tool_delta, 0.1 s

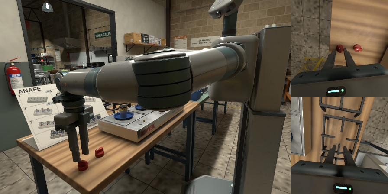R -130 263 1291, 0 100 0, -84 -1 54, 31. L -238 319 495, 0 100 0, 32 0 95, 34. Base. Camera 375, -1 23 97, 100 3 0

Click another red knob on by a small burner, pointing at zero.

R500500500 L500501511500500499500 B500500500
